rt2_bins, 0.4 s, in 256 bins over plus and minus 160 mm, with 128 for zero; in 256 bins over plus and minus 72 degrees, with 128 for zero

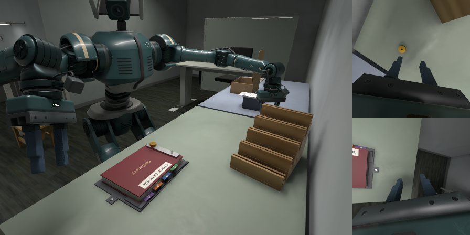R 467 -446 184, 40 -20 -90, 51 -77 39, 46. L 575 387 71, 6 2 -100, -77 -63 -6, 46. Base. Camera 849 -502 410, -64 66 -39, 72 70 1

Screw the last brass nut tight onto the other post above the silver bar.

0 128 128 128 128 128 128 149 148 140 118 126 133 138 147 128 128 128
